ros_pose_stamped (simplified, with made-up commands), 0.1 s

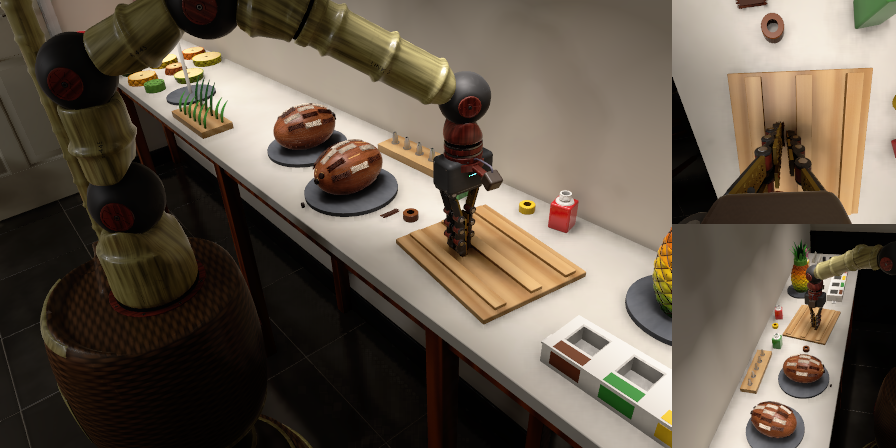R 562 -234 885, 0 0 -100, 100 1 0, 7. Base. Camera 40 -921 1510, 31 77 -55, 89 -44 -11
pose: {position: {x: 0.5621, y: -0.2343, z: 0.8852}, orientation: {x: 0.704, y: 0.710, z: 0.001, w: 0.001}}
gripper: {position: 0.0068}
base: {forward: 0.0000, left: 0.0000, turn_left: 0.000}

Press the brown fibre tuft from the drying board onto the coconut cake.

pose: {position: {x: 0.5613, y: -0.2346, z: 0.8903}, orientation: {x: 0.704, y: 0.710, z: 0.000, w: 0.000}}
gripper: {position: 0.0128}
base: {forward: 0.0000, left: 0.0001, turn_left: 0.000}
